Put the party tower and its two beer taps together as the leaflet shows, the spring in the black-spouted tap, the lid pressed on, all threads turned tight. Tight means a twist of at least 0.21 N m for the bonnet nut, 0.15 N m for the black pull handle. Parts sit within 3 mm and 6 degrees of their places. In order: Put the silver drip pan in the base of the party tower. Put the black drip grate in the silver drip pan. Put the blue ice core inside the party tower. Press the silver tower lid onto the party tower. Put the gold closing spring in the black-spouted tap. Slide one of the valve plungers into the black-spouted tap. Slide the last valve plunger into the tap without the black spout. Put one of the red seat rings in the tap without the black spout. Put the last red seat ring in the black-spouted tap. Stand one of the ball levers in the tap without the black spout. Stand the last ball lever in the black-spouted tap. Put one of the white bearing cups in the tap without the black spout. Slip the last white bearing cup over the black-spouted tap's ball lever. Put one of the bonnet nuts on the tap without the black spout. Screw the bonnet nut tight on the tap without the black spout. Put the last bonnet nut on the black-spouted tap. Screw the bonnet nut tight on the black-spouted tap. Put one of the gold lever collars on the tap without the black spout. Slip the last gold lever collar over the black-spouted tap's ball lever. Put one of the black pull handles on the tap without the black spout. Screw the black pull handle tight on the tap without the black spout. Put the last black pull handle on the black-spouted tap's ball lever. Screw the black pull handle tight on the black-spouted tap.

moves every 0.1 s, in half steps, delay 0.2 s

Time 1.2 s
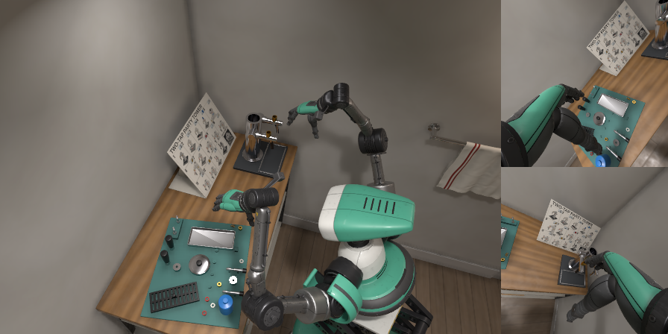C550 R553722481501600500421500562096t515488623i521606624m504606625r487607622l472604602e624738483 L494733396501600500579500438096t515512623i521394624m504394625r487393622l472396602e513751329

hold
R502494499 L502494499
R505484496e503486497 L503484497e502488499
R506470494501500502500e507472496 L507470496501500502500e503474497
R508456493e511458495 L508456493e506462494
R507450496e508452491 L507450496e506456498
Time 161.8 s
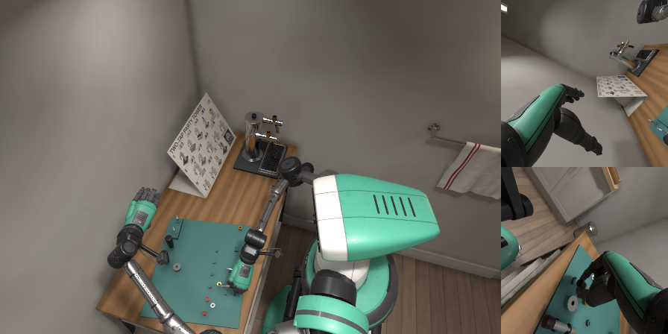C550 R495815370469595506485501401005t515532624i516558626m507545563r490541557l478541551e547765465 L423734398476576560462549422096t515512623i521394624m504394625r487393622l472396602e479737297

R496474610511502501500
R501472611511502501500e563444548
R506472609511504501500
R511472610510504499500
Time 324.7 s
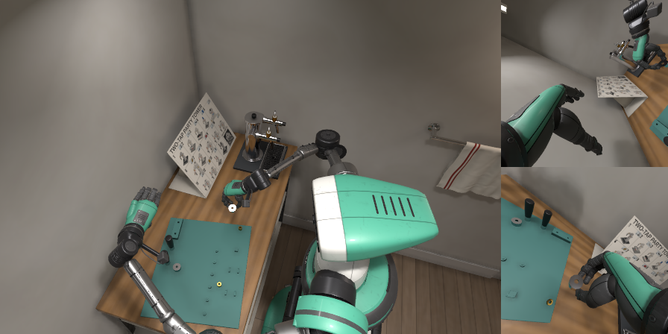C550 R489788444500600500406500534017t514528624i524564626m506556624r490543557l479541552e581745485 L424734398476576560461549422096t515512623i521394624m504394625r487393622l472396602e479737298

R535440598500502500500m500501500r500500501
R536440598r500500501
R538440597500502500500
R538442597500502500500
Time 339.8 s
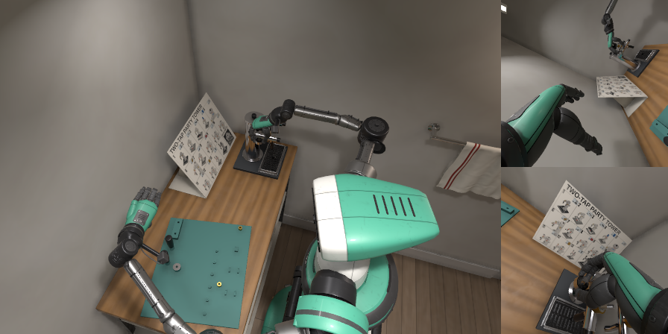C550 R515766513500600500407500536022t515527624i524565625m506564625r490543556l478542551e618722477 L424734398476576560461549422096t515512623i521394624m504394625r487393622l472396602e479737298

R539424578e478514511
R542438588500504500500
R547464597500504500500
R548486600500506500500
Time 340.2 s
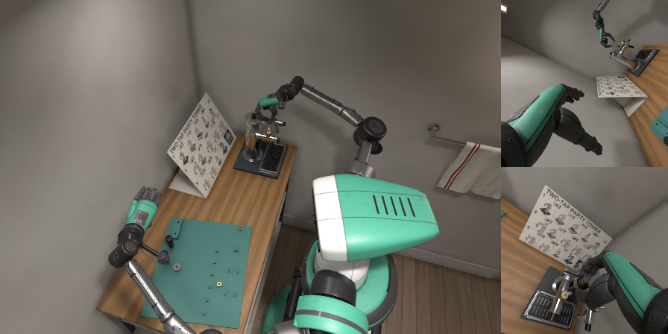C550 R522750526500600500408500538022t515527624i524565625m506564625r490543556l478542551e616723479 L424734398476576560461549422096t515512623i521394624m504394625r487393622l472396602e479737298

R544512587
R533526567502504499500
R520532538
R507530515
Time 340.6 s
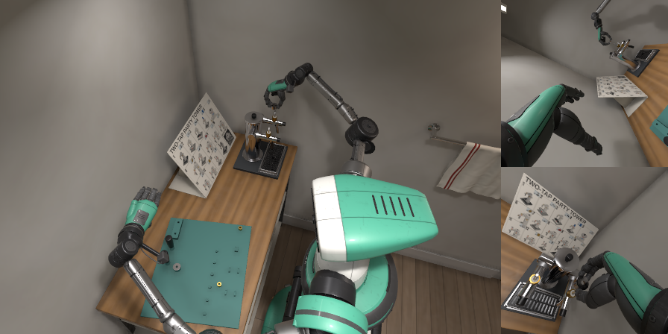C550 R532747547499600499409500541022t515527624i524565625m506564625r490543556l478542551e609726481 L424734398476576560461549422096t515512623i521394624m504394625r487393622l472396602e479737298

R503520501
R499512498
hold
hold
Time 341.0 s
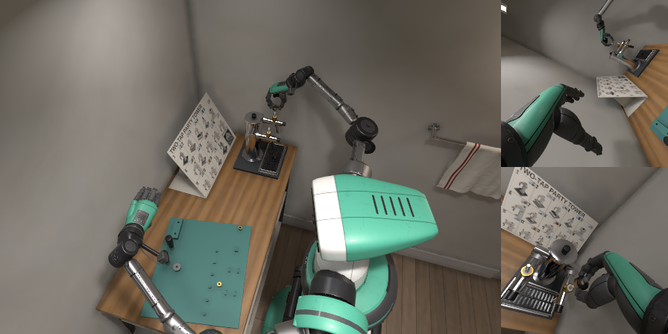C550 R533752550500600500409500542022t515527624i524565625m506564625r490543556l478542551e609726481 L423734398476576560462549422096t515512623i521394624m504394625r487393622l472396602e479737298

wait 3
R502500499
R502504499
R500506500
R500508500
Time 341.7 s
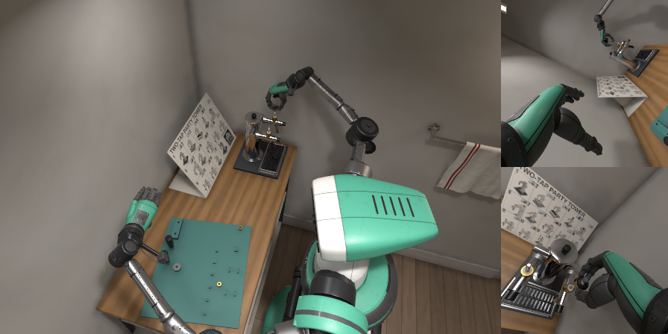C550 R533753550500600500409500542022t515527624i524565625m506564625r490543556l478542551e610726481 L423734398476576560461549422096t515512623i521394624m504394625r487393622l472396602e479737298

R500510500
R500512500
R499512498
R499512498
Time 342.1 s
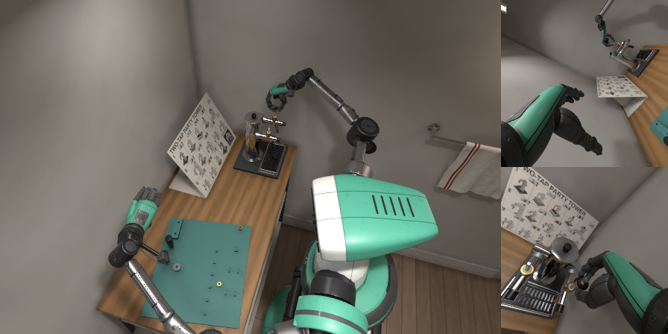C550 R533755550500600500409500542022t515527624i524565625m506564625r490543556l478542551e610726481 L423734398476576560461549422096t515512623i521394624m504394625r487393622l472396602e479737298

R502510499
R502510499t501519495
R500510500
R500512500
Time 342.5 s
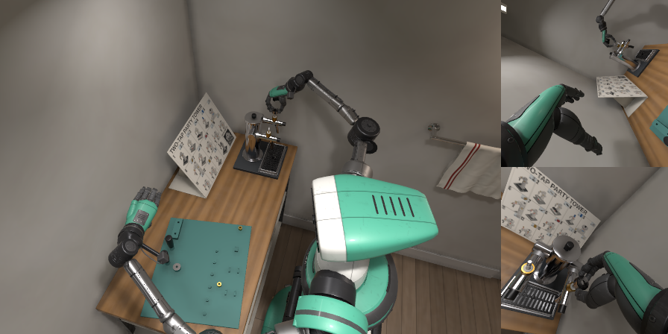C550 R533757550500600500409500542022t515527624i524565625m506564625r490543556l478542551e611726481 L423734398476576560461549422096t515512623i521394624m504394625r487393622l472396602e479737298

R500512500
R502510499
R502510499
R502510499
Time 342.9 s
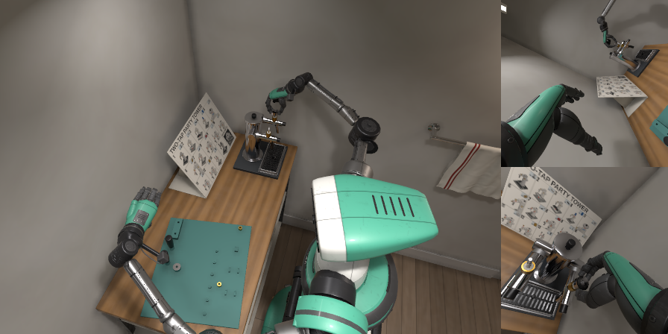C550 R533760550500600500409500542022t514527624i524565625m506564625r490543556l478542551e612725481 L423734398476576560461549422096t515512623i521394624m504394625r487393622l472396602e479737298

R500512500
R500510500
R500510500
R498512501
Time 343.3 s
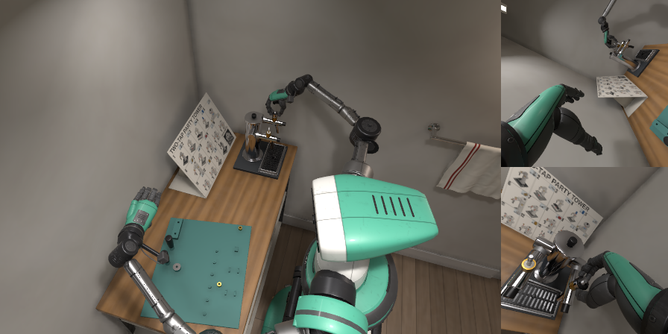C550 R534762550500600500409500542022t514527624i524565625m506564625r490543556l478542551e612725480 L424734398476576560461549422096t515512623i521394624m504394625r487393622l472396602e479737298

R500498500
R502490499
hold
hold
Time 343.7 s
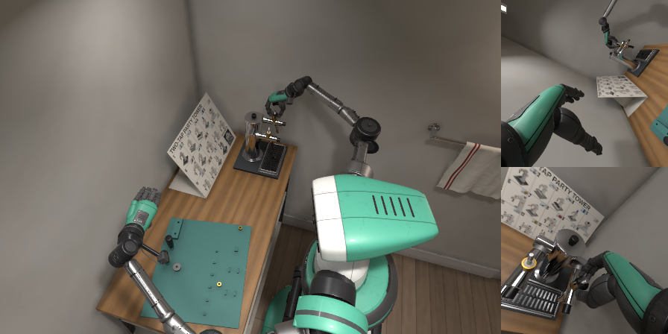C550 R533764550500600500409500542022t514527624i524565625m506564625r490543556l478542551e612725480 L423735398476576560461549422096t515512623i521394624m504394625r487393622l472396602e479737298

hold
hold
R498508501t503519495
R497516499
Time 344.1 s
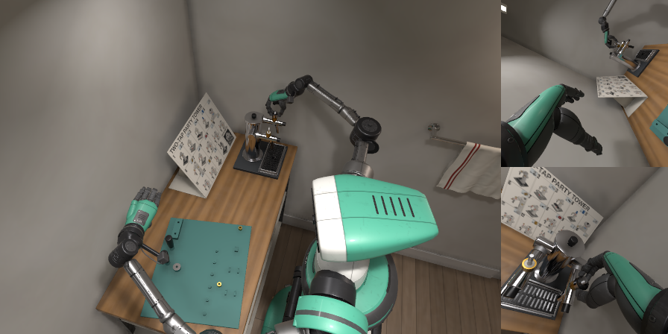C550 R534763550500600500409500542022t514527624i524565625m506564625r490543556l478542551e612725480 L424734398476576560461549422096t515512623i521394624m504394625r487393622l472396602e479737298

hold
R502504499
hold
R503498501
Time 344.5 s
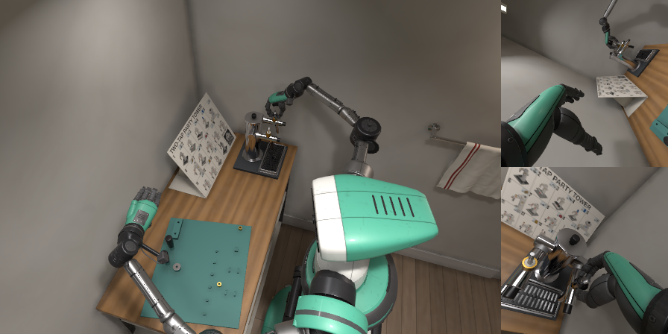C550 R533765550500600500409500542022t515527624i524565625m506564625r490543556l478542551e612725480 L423734398476576560461549422096t515512623i521394624m504394625r487393622l472396602e479737298

hold
R501498502
R498500501
hold
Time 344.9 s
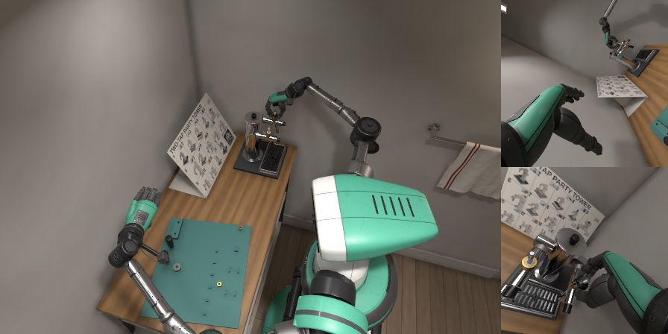C550 R534765550500600500409500542022t515527624i524565625m506564625r490543556l478542551e612725480 L423735398476576560462549422096t515512623i521394624m504394625r487393622l472396602e479737298

hold
R502502499
hold
hold
hold
